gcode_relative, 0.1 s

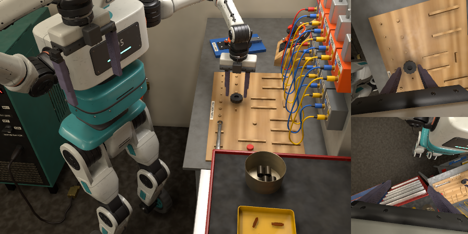R 330 -230 450, 0 0 -100, 0 100 0, 128. L 358 364 53, 0 0 -100, 90 44 0, 57. Base. Camera 944 -629 954, -51 55 -66, 77 63 -7

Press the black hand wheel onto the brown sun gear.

T2 G91 G1 X0.5 Y0.2 Z-5.7 A0.0 B0.0 C0.3 S57.3
